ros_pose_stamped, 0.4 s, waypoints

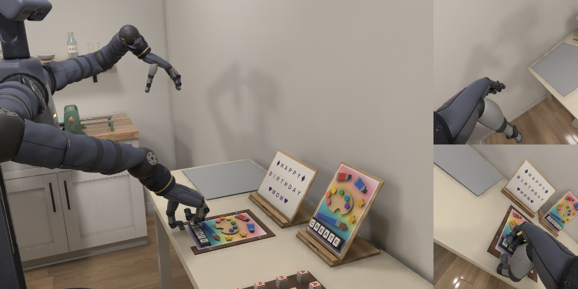R 440 -405 7, 0 0 -100, 100 5 0, 14, tips 17 27 107, 18 67 107, 7 44 69, -10 40 61, -21 39 55. L 498 168 280, 0 0 -100, -100 0 0, 96, tips 15 12 123, 21 -106 124, 4 -106 125, -13 -107 122, -28 -104 102. Camera 254 -1282 495, 28 91 -29, 95 -30 -4
right_pose: {position: {x: 0.4404, y: -0.4051, z: 0.0071}, orientation: {x: 0.689, y: 0.725, z: 0.000, w: 0.001}}
right_gripper: {position: 0.0135}
right_thumb: {thumb_x: 0.0171, thumb_y: 0.0271, thumb_z: 0.1066}
right_index: {index_x: 0.0176, index_y: 0.0673, index_z: 0.1074}
right_middle: {middle_x: 0.0067, middle_y: 0.0440, middle_z: 0.0689}
right_ring: {ring_x: -0.0098, ring_y: 0.0398, ring_z: 0.0613}
right_little: {little_x: -0.0213, little_y: 0.0391, little_z: 0.0551}
left_pose: {position: {x: 0.4981, y: 0.1677, z: 0.2801}, orientation: {x: 0.707, y: -0.707, z: 0.000, w: 0.000}}
left_gripper: {position: 0.0960}
left_thumb: {thumb_x: 0.0151, thumb_y: 0.0120, thumb_z: 0.1231}
left_index: {index_x: 0.0211, index_y: -0.1057, index_z: 0.1242}
left_middle: {middle_x: 0.0040, middle_y: -0.1062, middle_z: 0.1253}
left_ring: {ring_x: -0.0125, ring_y: -0.1069, ring_z: 0.1216}
left_little: {little_x: -0.0281, little_y: -0.1044, little_z: 0.1022}

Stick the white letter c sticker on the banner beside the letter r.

right_pose: {position: {x: 0.4409, y: -0.4050, z: 0.0034}, orientation: {x: 0.689, y: 0.725, z: -0.001, w: 0.000}}
right_index: {index_x: 0.0166, index_y: 0.0672, index_z: 0.1080}
right_middle: {middle_x: 0.0067, middle_y: 0.0439, middle_z: 0.0737}
right_ring: {ring_x: -0.0098, ring_y: 0.0402, ring_z: 0.0650}
right_little: {little_x: -0.0213, little_y: 0.0395, little_z: 0.0593}
left_pose: {position: {x: 0.4981, y: 0.1678, z: 0.2800}, orientation: {x: 0.707, y: -0.707, z: 0.000, w: 0.000}}
